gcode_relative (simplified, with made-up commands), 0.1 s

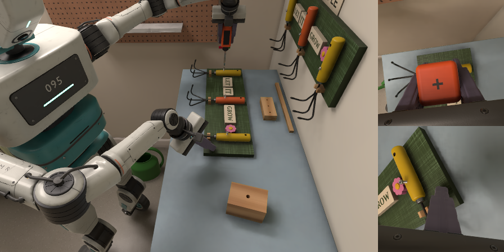R 496 215 896, 37 47 -80, -29 -77 -58, 0. L 374 692 1062, -14 36 -92, 94 35 0, 42. Base. Camera 676 -282 1545, -33 62 -71, 90 43 -5

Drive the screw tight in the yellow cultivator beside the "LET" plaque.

T2 G91 G1 X-0.2 Y0.1 Z-2.0 A0.0 B0.0 C0.0 S31.6
